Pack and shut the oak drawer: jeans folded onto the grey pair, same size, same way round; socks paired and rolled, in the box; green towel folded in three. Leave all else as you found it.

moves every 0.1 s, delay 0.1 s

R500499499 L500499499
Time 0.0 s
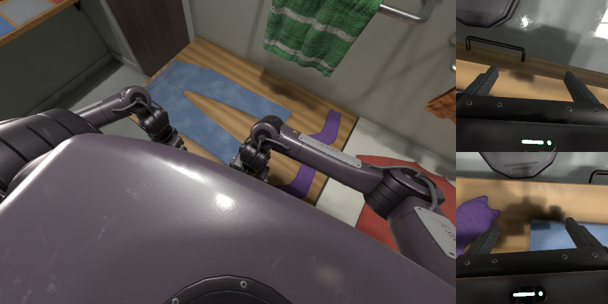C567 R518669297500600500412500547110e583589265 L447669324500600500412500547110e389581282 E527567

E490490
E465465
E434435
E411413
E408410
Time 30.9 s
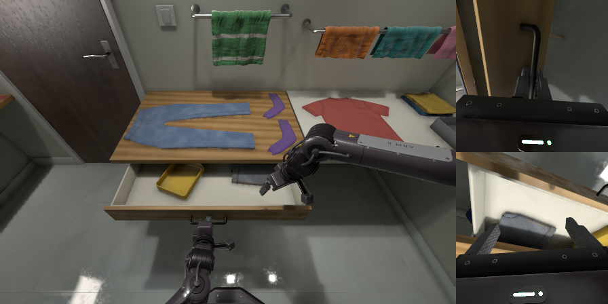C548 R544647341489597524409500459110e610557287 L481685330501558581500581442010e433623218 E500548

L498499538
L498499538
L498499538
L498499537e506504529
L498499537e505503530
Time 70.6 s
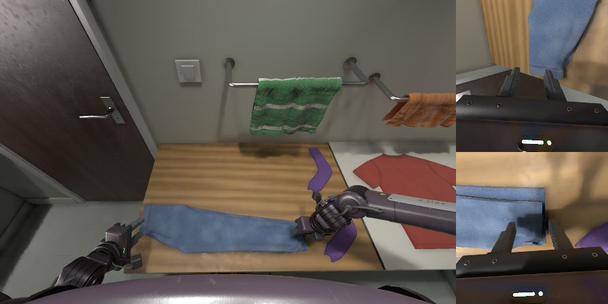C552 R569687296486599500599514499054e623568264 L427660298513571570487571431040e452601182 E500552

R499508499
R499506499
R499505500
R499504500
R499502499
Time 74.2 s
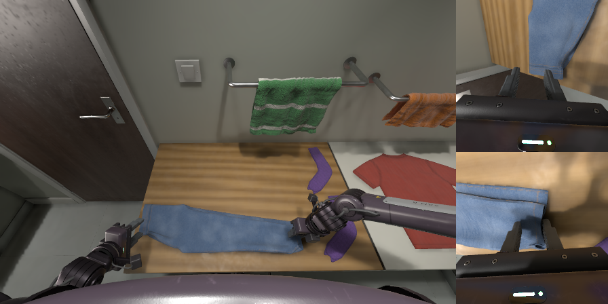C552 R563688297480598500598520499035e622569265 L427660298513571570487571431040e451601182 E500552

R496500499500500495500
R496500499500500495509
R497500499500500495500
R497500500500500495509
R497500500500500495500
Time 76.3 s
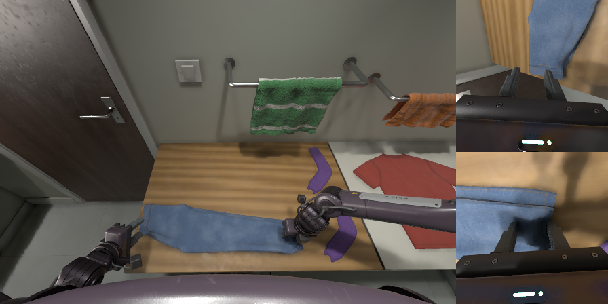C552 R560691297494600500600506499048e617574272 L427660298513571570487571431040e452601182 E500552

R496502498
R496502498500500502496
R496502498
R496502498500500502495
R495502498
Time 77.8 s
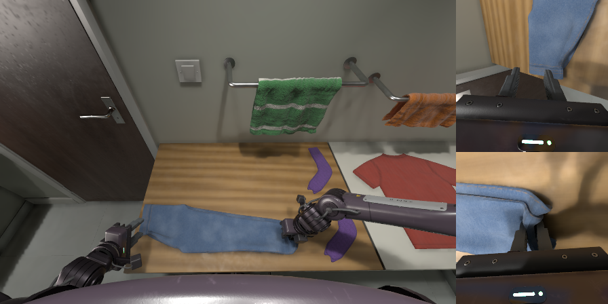C552 R556691297483598500598517499014e618574270 L427660298513571570487571431040e452601182 E500552

hold
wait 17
R498501498500500500497
R497500498
hold
R499500499500500500497
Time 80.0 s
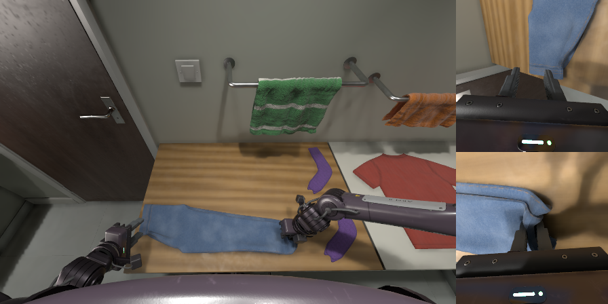C552 R555691297483598500598517499012e618574270 L427660298513571570487571431040e452601182 E500552

hold
hold
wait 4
R500497499500500499500
R499493499500500498500
R498489499500500497500e499495505
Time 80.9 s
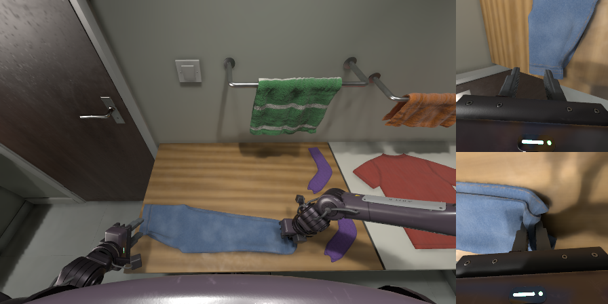C552 R555690297483599500599517499011e618573270 L427660298513571570487571431040e452601182 E500552

R497487499500500496500e499495506
R496485499500500496500e498496506
R494484499500500496500
R493483500500500495500
R491482499500500495500
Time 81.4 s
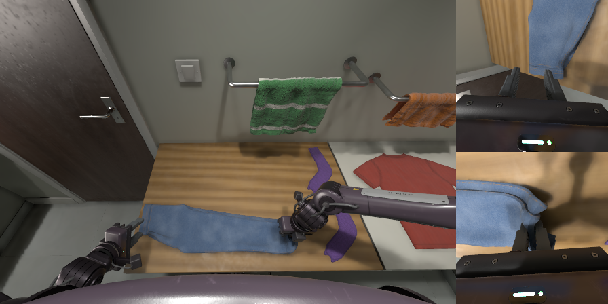C552 R553682297490600500600510499011e617571274 L427660298513571570487571431040e452601182 E500552

R488482499500500495500
R486483500500500495500
R485484500500500495500
R484485499500500494500
R482486499500500494500
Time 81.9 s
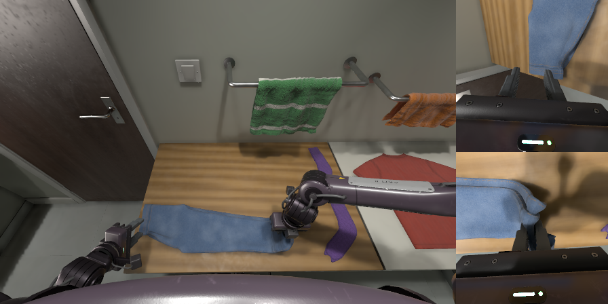C552 R546673297499600500600501499011e610572282 L427660298513571570487571431040e452601182 E500552

R481487500500500495500
R480489500500500495500e472497527
R479491499500500495500e467492530
R479493499500500494500e464492529
R479495499500500495500e463492525
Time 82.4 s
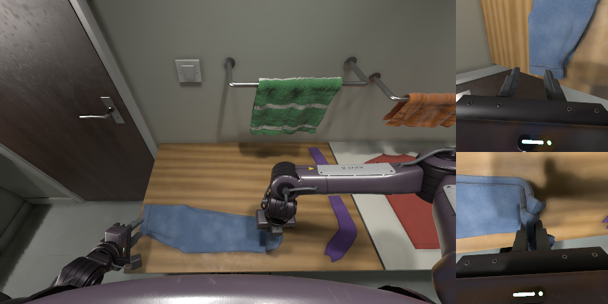C552 R535667297509600500600491499011e594570297 L427660298513571570487571431040e452601182 E500552

R479496499500500495500e462490523
R479498499500500495500e460491520
R479500499500500495500e459492517
R480502499500500495500e459492514
R481504499500500495500e459492511
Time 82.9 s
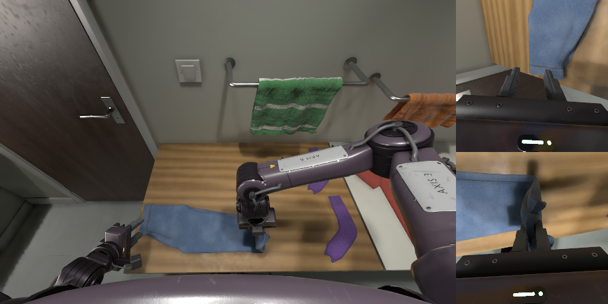C552 R524666297519598500598481499011e573565307 L427659297513571570487571431040e452601182 E500552

R481505500500500495500e460495507
R482507499500500495500e459497504
R484509499500500495500e461497502
R486510500500500495500e463496500
R487511500500500495500e465497498
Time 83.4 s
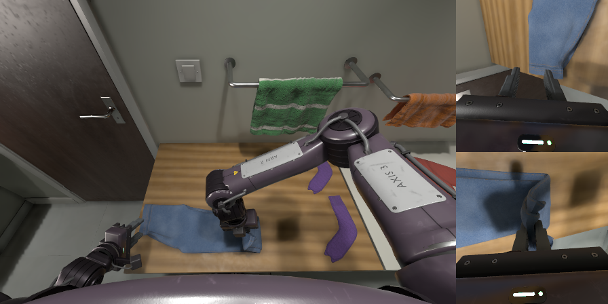C552 R514671297529596500596471499011e551563309 L427660297513571570487571431040e452601182 E500552

R489513499500500495500e469505495
R491514499500500495500e474511493
R493515499501500496500
R495514499501499496500
R497513499500499497500
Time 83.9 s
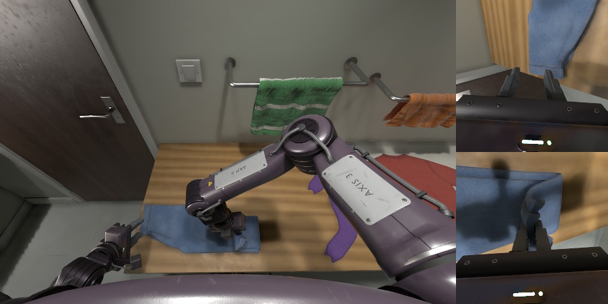C552 R509679297537593500593463499011e537568305 L427660297513571570487571431040e452601182 E500552

R498512499500500497500e492514493
R499510499500500497500
R500508499500500498500
hold
hold
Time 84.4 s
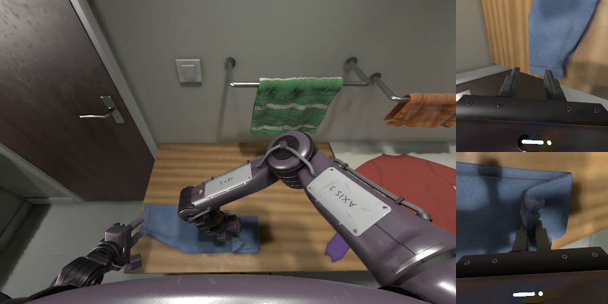C552 R508684297542591500591458500011e533573303 L427660297513571570487571431040e452601182 E500552

hold
hold
R502500499
R503500499500500499500
R503500499
R502500499
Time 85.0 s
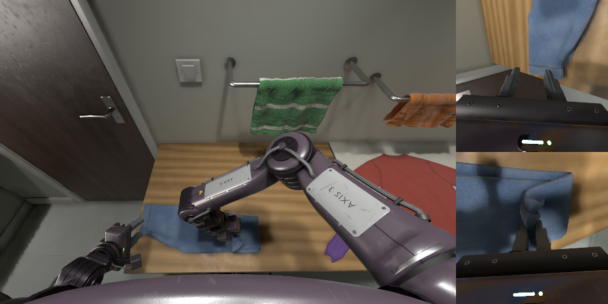C552 R508685297542591500591458500011e533574303 L427660297513571570487571431040e452601182 E500552

hold
hold
R498500499500500503500
R496500499500500507513
R495499499500500508500
R493499499500500508525
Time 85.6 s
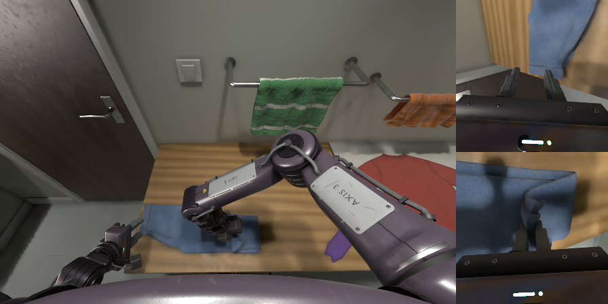C552 R507685297535594500594465500011e537572304 L427660297513571570487571431040e452601182 E500552

R492499499500500508500
R492499499501500508538
R490498499501500509500
R488498500500500511530
R488497500500500512500
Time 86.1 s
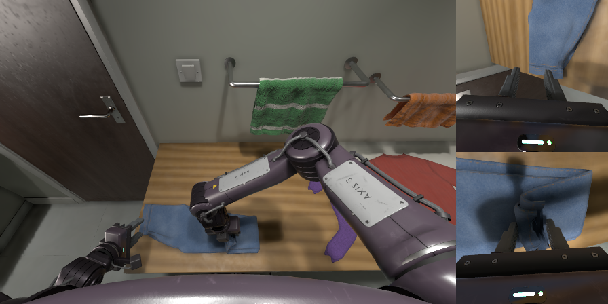C552 R500684297517599500599483500062e545571307 L427660297513571570487571431040e452601182 E500552

R488497499500500512514
R489496499500500511500
R490495499500500511500
R492494499500500507500
R495492499
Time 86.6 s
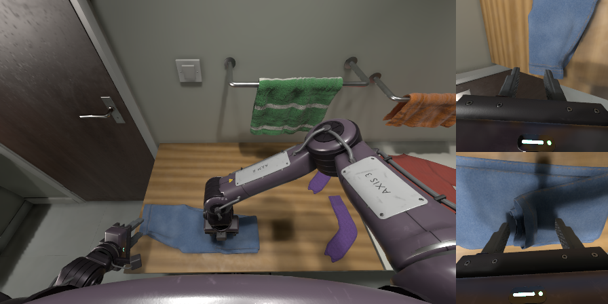C552 R495682297500600500600500500075e554569308 L427659297513571570487571431040e452601182 E500552

R496489499
R496487499
R497485499
R499484499
R500490500
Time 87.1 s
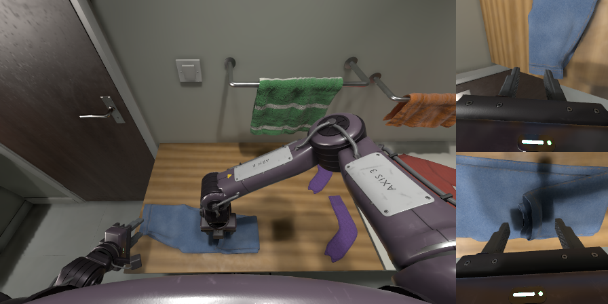C552 R493675297500600500600500499075e554565309 L427660297513571570487571431040e452601182 E500552

R501497499
hold
hold
R506500499500508500497
R512500499500516500500
R513499499500519500500
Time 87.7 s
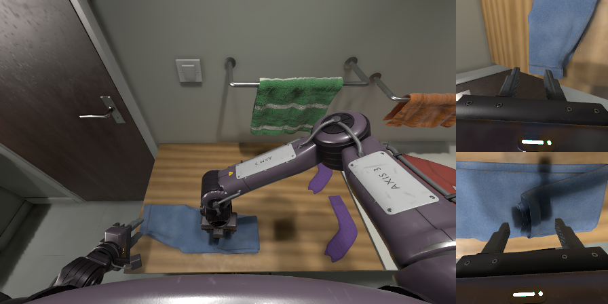C552 R495674297500600500599500488075e557566309 L427660297513571570487571431040e452601182 E500552

R512499498500519500500e513503499
R511500498500518500500e512502499
R510500499500518500491e512502499
R510500499500519500500
R509500499500519500497
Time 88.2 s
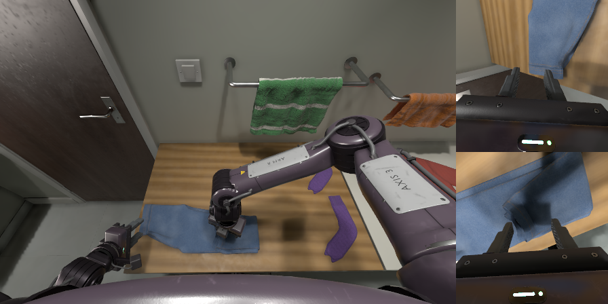C552 R500674297500600500588500453063e564568308 L427660297513571570487571431040e452601182 E500552

R508500499500518500500
R507499499500518500497
R507500499500518500500
R506500498500518500497
R505500498501519500500
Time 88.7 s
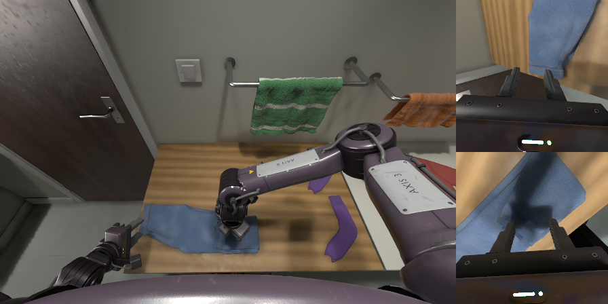C552 R504674297500600500564500423054e569571306 L427659297513571570487571431040e452601182 E500552

R505500499501519500497
R504500499500518500500
R504500499500518500497
R503501499500518500500
R502501499500519500497e504503498
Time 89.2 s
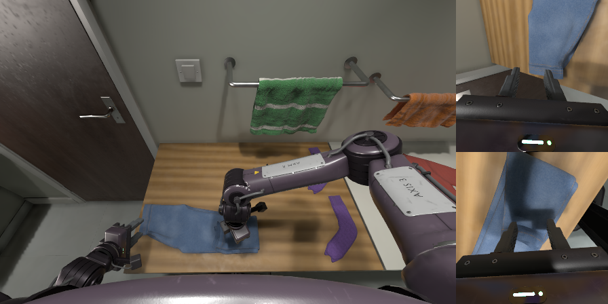C552 R506675297500600500533500406045e572574304 L427660297513571570487571431040e452601182 E500552

R502501500500519500500
R502501499500518500497
R502500499500518500500
R501501499500517500500
R500508499500511500500
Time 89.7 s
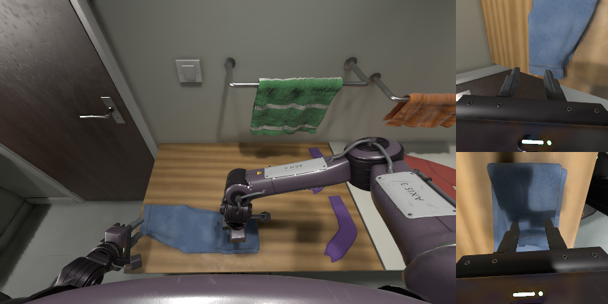C552 R507676297500600500500500400042e574577303 L427660297513571570487571431040e452601182 E500552

R499516499
R497519499
R495519499
R493513499
R491506499
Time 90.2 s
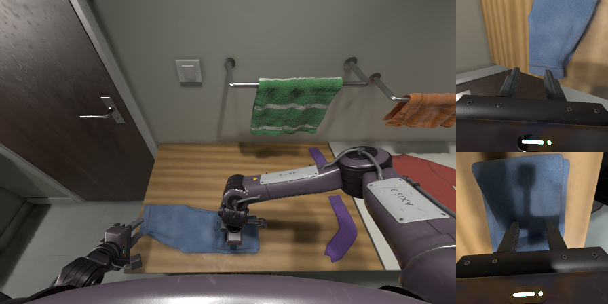C552 R504685297500600499499499400042e571582301 L427660297513571570487571431040e452601182 E500552

R488503499
R486502500
R487502500e486500502
R490503499
R493505499
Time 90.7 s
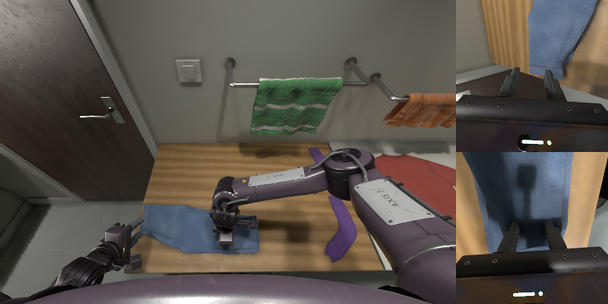C552 R498687297500600500499500400042e564584302 L427660297513571570487571431040e452601182 E500552

R496506499
R498506499
R499506499
hold
hold
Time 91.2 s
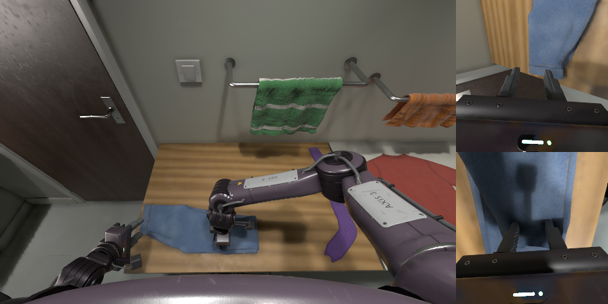C552 R496689297500600500499500400042e561585301 L427660297513571570487571431040e452601182 E500552

R500498499
R500494499
R500487499
R500481499
R501475499
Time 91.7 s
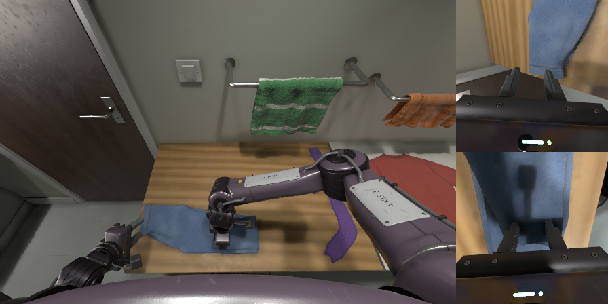C552 R496684297500600500499500400042e563583302 L427660297513571570487571431040e452601182 E500552

R501473499
R501482499
hold
hold
hold
hold
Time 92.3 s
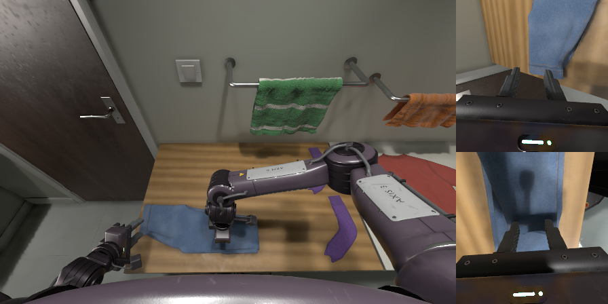C552 R496677297500600500499500400042e564580303 L427660297513571570487571431040e452601182 E500552

hold
R509498500 L498505505500506501504
R518497502 L494510511499512501508
R522497503 L491511514499515501500
R522497503e521492500 L491511513499516501512
R522497502e520492499 L492511511499515501500
